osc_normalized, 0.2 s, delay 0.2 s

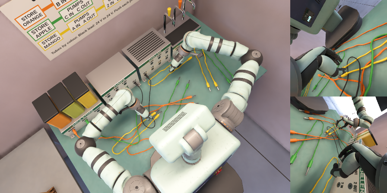R 445 -304 147, 12 1 -99, 1 100 1, 13, tips 15 22 91, 14 57 92, 5 37 62. L 359 -3 86, 1 -9 -100, 96 29 -1, 20, tips 12 -23 105, 18 -56 105, 3 -56 105. Base. Camera 54 115 1104, 36 -17 -92, -64 -76 -10

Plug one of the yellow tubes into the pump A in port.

[0.000, -0.002, -0.001, 0.000, 0.000, 0.000, 0.67, 0.000, 0.000, 0.000, 0.000, 0.000, 0.000, 0.000, 0.000, 0.000, -0.038, -0.066, -0.119, -0.001, 0.005, -0.062, 0.50, 0.000, 0.000, 0.000, 0.000, 0.000, 0.000, 0.000, 0.000, 0.000, 0.000, 0.000, 0.000]
